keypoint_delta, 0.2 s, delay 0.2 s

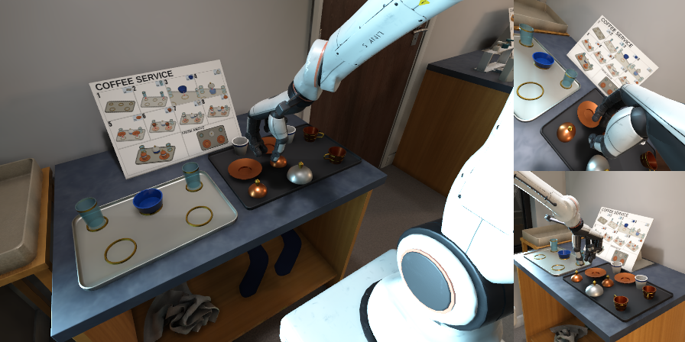R 23 426 620, 0 100 0, -72 0 70, 27, tips 22 42 176, 34 91 178, 9 91 178, -14 57 94, -31 55 85. Base. Camera 1348, -1 62 78, 100 2 0

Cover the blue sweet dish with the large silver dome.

R570504520514500506491501491t500500500m500501501r499500500l500500500 B500500500
